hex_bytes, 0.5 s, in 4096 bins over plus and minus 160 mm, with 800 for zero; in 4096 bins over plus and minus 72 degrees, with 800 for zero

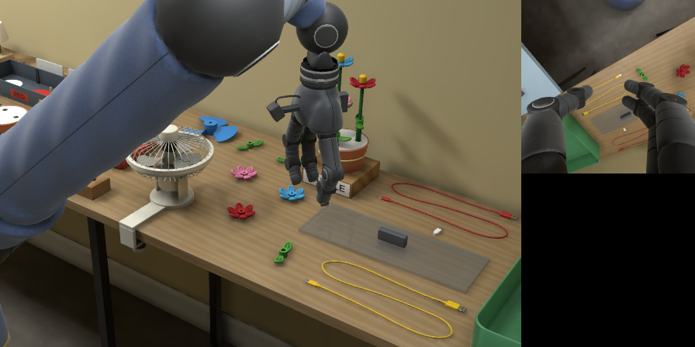R 95 652 1144, 0 100 0, -36 0 93, 51, tips 0 -38 177, 15 36 178, -15 36 178. Base. Camera 903, 1 49 87, 100 -1 0

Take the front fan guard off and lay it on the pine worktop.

8047FF7FD8037FF800A8B800800800800800800800800800906EB5994
